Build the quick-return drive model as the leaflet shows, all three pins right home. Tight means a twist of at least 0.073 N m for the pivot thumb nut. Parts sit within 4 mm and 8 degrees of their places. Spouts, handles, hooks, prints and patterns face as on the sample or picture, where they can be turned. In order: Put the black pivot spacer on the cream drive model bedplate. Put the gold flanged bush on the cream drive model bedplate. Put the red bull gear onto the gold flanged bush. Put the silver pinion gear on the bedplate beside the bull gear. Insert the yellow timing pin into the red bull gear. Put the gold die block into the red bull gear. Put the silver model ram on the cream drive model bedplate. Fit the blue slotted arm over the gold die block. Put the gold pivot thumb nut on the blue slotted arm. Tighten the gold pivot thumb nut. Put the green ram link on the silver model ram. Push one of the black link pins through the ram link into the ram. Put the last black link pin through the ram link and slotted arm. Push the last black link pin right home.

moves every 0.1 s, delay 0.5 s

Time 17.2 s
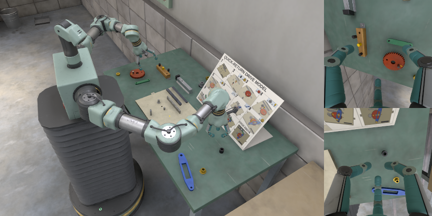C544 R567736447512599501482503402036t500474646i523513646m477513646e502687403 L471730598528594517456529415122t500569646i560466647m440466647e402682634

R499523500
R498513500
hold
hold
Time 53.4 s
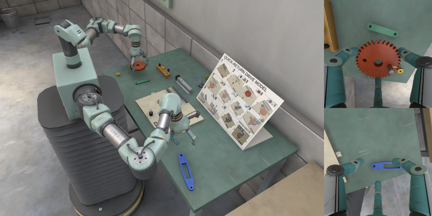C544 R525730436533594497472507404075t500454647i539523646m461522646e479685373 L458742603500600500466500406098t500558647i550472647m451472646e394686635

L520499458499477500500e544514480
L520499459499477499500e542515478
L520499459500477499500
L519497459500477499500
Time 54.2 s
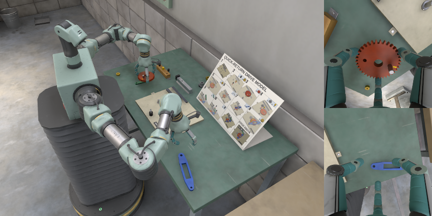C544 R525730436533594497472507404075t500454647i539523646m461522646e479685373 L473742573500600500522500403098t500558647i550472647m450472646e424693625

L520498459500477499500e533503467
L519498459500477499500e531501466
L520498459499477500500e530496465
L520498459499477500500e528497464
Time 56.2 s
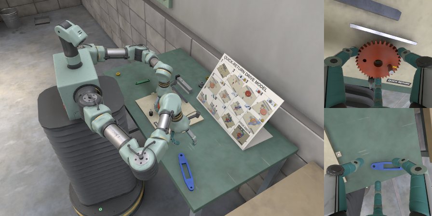C544 R525730436533594497472507404075t500454647i539523646m461522646e479685373 L500754518500600500596500472098t500558647i549472647m450472646e465702579

hold
hold
Lm533515494
hold
L499498501
L499498502
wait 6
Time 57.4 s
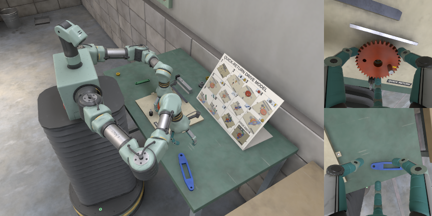C544 R525730436533594497472507404075t500454647i539523646m461522646e479685373 L500754519500600500596500472098t500558647i550471647m451471646e464703579

L498502499
L498506499500499500500
L498511499
L499512500
L498510500
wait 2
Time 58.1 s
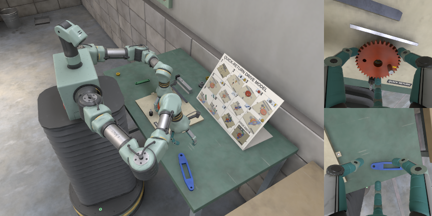C544 R525730436533594497472507404075t500454647i539523646m461522646e479685373 L500755519500600500596500472098t500558647i550471647m451471646e464703579

hold
Lt500484499i475511497m525512497
Lt500495500i492504500m508504500
Lt500501500i501500500m499500500
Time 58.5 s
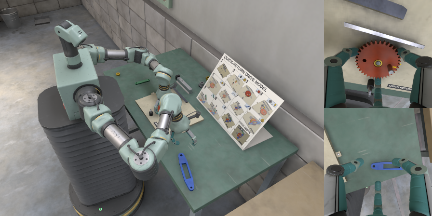C544 R525730436533594497472507404075t500454647i539523646m461522646e479685373 L500759518500600500596500473098t500558647i550471647m451471646e464706578

Lt500502500i502499500m498499500
Lt500503500i502499500m498498500
Lt500503500i503498500m497498500
L499499501t500504500i504497500m496497500
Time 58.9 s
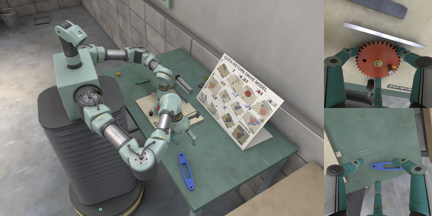C544 R525730436533594497472507404075t500454647i539523646m461522646e479685373 L500759518500600500596500473100t500559647i550471647m450471646e464706578

Li503498500m497498500
Lt500501500i501499500
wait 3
L499485500
L499470500
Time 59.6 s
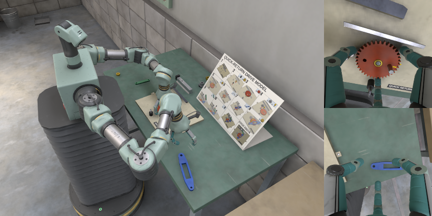C544 R525730436533594497472507404075t500454647i539523646m461522646e479685373 L500759518500600500596500473112t500564647i555468647m445468647e464706578

L499453500
L498447500
L498451500
L498460500
L498476501
hold
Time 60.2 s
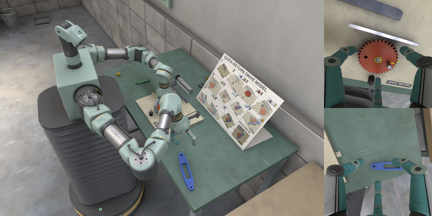C544 R525730436533594497472507404075t500454647i539523646m461522646e479685373 L500753518500600500596500473112t500564647i555468647m445468647e464703579

hold
hold
B500500499
B499500491
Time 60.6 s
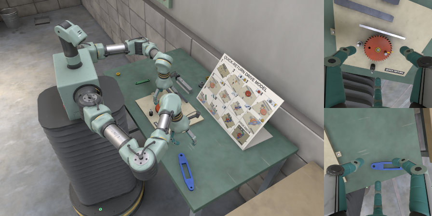C544 R525730436533594497472507404075t500454647i539523646m461522646e479685373 L500737518500600500596500473112t500564647i555468647m445468647e466691579

B498499477
B497499461
B497499447
B496499437
B495499431
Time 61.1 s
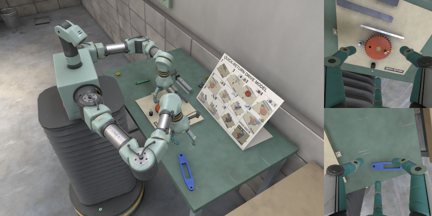C544 R525730436533594497472507404075t500454647i539523646m461522646e479685373 L500736518500600500596500473112t500564647i555468647m445468647e466689579

B494499430
B495499434
B496499441
B497499452
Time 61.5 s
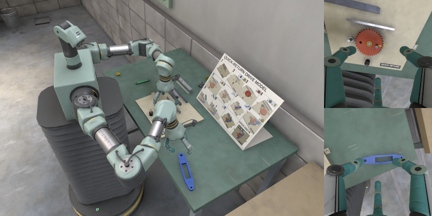C544 R519730424533594494464507407075t500454647i539523646m461522646e465685364 L501736509500600500594500465112t500564647i555468647m445468647e475689570

L500499502499500500500 B498499467
B499499484
hold
hold
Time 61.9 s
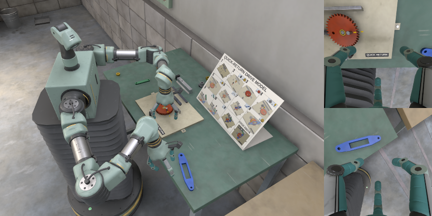C544 R501730398531594488446507416075t500454647i539523646m461522646e436685350 L501736485500600500584500446112t500564647i555468647m445468647e487689550

L499499501
hold
hold
L503494510499499498500t500493500i495503500m505503500
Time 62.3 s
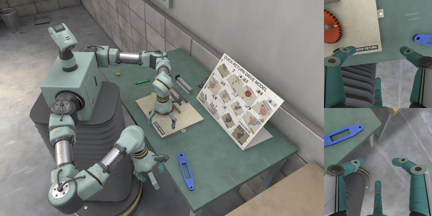C544 R487730384529594484435507424075t500454647i539523646m461522646e421685346 L498736470500600500577500436112t500564647i555468647m445468647e492689539

L508491521498497495500t500487500i490506500m510506500
L516491538496495490500i490506500m511506500
L521495550495494487500i490506500m510506500
L525498559495493485500t500497500i490506500m510506500
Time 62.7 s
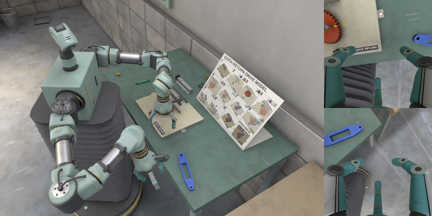C544 R488730385529594484436507424075t500454647i539523646m461522646e421685346 L499736470500600499577500436112t500564647i555468647m445468647e492689539

L526499561495492485500t500497500i490506500m510506500
L527499560496492486500t500495500i490506500m510506500e483511559
L527499559496492488500t500490500i489506500m510506500
L528499560498492490500t500488500i489506500m510506500
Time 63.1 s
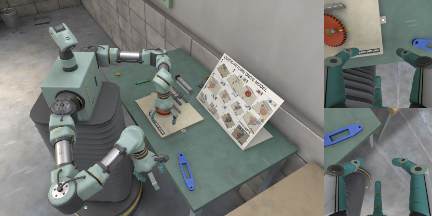C544 R488730384529594484436507424075t500454647i539523646m461522646e421685346 L501734476505600497578494438092t500553647i548473647m453472647e492689546

L528499560499492493500t500488500i490506500m510506500
L528499560501492495500t500488500i495503500m504503500
L528499560501492497500t500489500i496502500m504503500
L528499560502492498500t500495498i492505497m508504497
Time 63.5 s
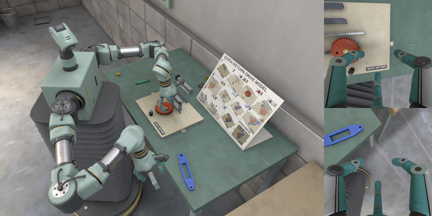C544 R488730385529594484436507424075t500454647i539523646m461522646e420685346 L512734496524597492581476447072t500549647i537479647m464479647e488691569

L528499559502492499500t500497500i498501500m502501500
L528499559503492501500t500495499i494504498m506503498
L528499559503491502500t500488497i488507495m511507495
L529498559502491503500t500499500i500499500m501500500
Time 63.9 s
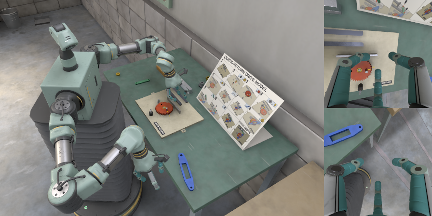C544 R488730384529594484436507424075t500454647i539523646m461522646e420685346 L522734517534594493583467455046t500535647i525485647m474485647e480692586

L529498559502492504500t500503501i506496502m495497502
L529498560502492506500
L529499559503492507500
L528500555503492507500
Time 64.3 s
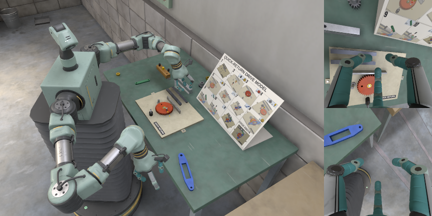C544 R488730384529594484436507424075t500454647i539523646m461522646e420685346 L532734536535593498586467462036t500529646i521488646m478488646e474691597

L526504548503493506500
L523510535502494505500
L520518521502496503500
L518526507501498502500
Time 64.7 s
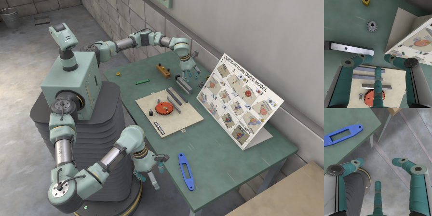C544 R488730384529594484436507424075t500454647i539523646m461522646e420685346 L544734560530595505592473471034t500526646i521487646m479488646e471688600

L517531500502499502500
L515531496
L513527496501500501500
L508518497
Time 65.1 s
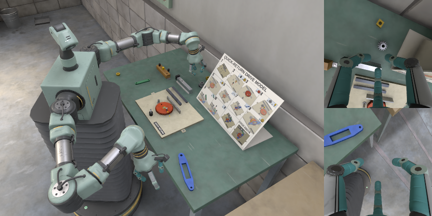C544 R488730385529594484436507424075t500454647i539523646m461522646e420685346 L554735577521597510596482479038t500527646i523486646m477487646e475686595

hold
L499501500
hold
hold
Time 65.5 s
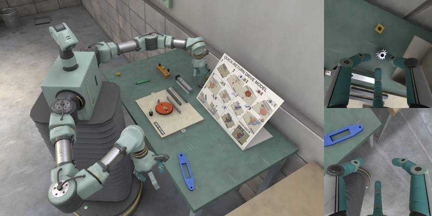C544 R488730385529594484436507424075t500454647i539523646m461522646e420685346 L560746579517598512597485481038t500527646i523486646m477487646e481690586

hold
hold
hold
hold
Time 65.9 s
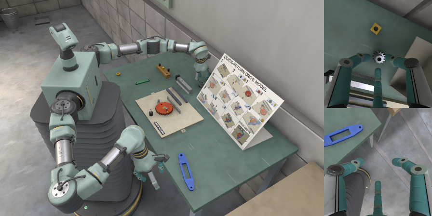C544 R488730384529594484436507424075t500454647i539523646m461522646e420685346 L563751578517598512597486480038t500527646i523486646m477487646e483692581

hold
hold
L497498500
hold
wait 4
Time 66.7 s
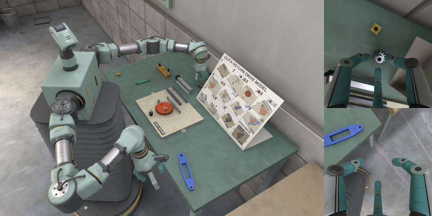C544 R488730384529594484436507424075t500454647i539523646m461522646e420685346 L563751578517598512597486480038t500527646i523486646m477487646e483692582

hold
L499509497
L500518494501500500500
L500524494
L500521497
L499514499
hold
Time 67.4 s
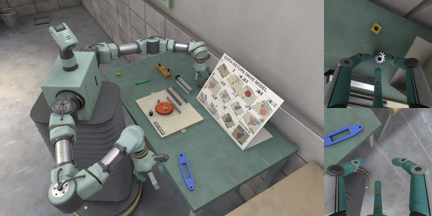C544 R488730384529594484436507424075t500454647i539523646m461522646e420685346 L563751578517598512597486480038t500527646i523486646m477487646e482692582

hold
Lt500497500i497502500m503502500
Lt500496500i496503500m504502500
Lt500496500
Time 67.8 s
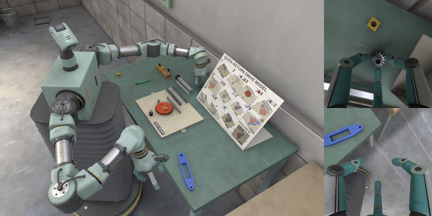C544 R488730384529594484436507424075t500454647i539523646m461522646e420685346 L563758576517598513597486480038t500527646i523486646m477487646e483696579

Lt500496500i496503500m504502500
Lt500496500i496502500m504502500
Lt500496500i496502500m504502500
Lt500498500i495502500m500501500
Lt500497499i495502498m504503498
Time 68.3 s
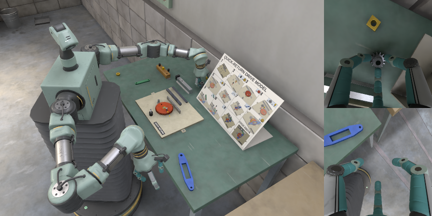C544 R488730384529594484436507424075t500454647i539523646m461522646e420685346 L563759576517598513597486480035t500525646i522487647m478487646e483697579

Lt500494497i491505495m509505495
L498499500m510505495
Lt500494497i493505496
hold
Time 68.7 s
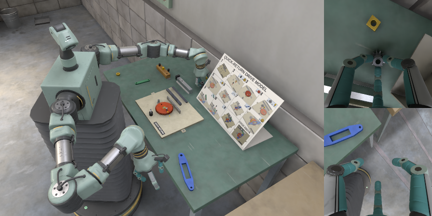C544 R488730384529594484436507424075t500454647i539523646m461522646e420685346 L563759576517598513597486480026t500521647i518490647m481489647e483697579

hold
L498485501
L498471500
L497454500e502480502
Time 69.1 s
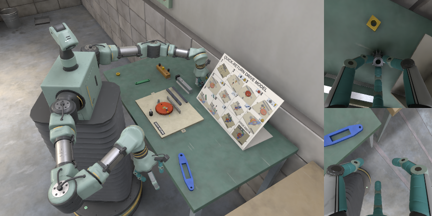C544 R488730384529594484436507424075t500454647i539523646m461522646e420685346 L563760576517598513597486480024t500520646i517490646m481490647e483697579

L494447498t500494498i494507496m503502499
L484452492499503501500t500493498i493508496m504502499
L473464485499505502500t500492497i491509495m505503498
L459480478499508502500t500491496m506504497
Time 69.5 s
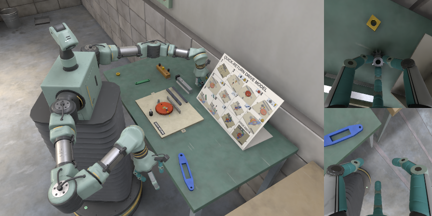C544 R488730384529594484436507424075t500454647i539523646m461522646e420685346 L563759576517598513597486480021t500520646i516490646m485491645e483696579

L450491473499510502500i490509495
L445497471499511503500
L443499469499511504500i491510494
L444499468499512504500
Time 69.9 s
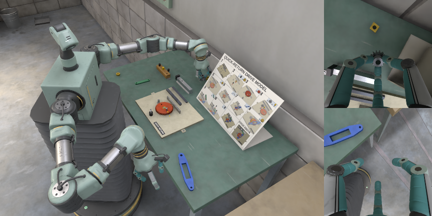C544 R488730384529594484436507424075t500454647i539523646m461522646e420685346 L562743575517598512597486479020t500519646i516490646m487492644e482689583

L444500468499512503500
L444500468499512503500
L444499469499511503500
L444499469499511503500
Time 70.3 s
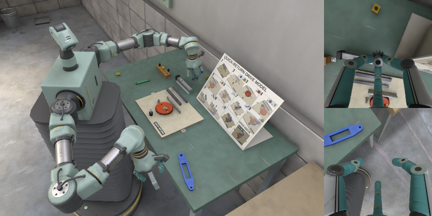C544 R488730384529594484436507424075t500454647i539523646m461522646e420685346 L548738567516598510595487470019t500519646i516490646m487492644e475687595

L444499468498512503500i492511494
L444499468498512503500
L445499470499511502500
L452502474499510502500
